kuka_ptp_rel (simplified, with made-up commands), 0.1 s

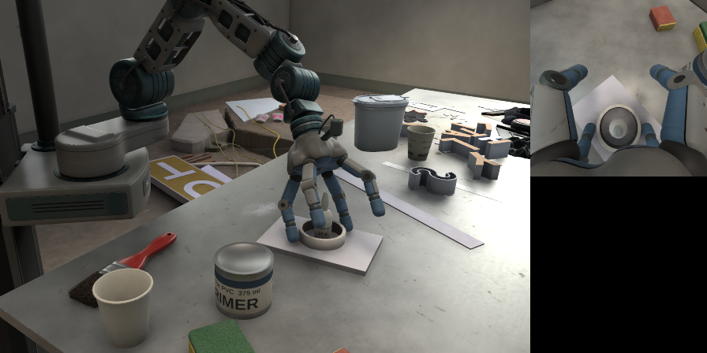R joints -47 88 33 97 24 14 159, 504 -333 64, 14 -63 -76, -80 37 -46, 137, tips 0 -78 158, 79 0 157, 0 78 158, -78 0 158. Torso joints 466. Camera 248 -1027 450, 18 91 -39, 98 -18 2

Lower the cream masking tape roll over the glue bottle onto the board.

PTP_REL {A1 -0.22, A2 -0.03, A3 -0.94, A4 0.16, A5 0.24, A6 0.76, A7 -0.17}
GRIP(153.3)
SET_thumb({thumb_x 0.0, thumb_y -3.0, thumb_z 0.0})
SET_index({index_x 3.0, index_y 0.0, index_z 0.0})
SET_middle({middle_x 0.0, middle_y 3.5, middle_z 0.8})
SET_ring({ring_x -3.4, ring_y 0.0, ring_z 0.6})
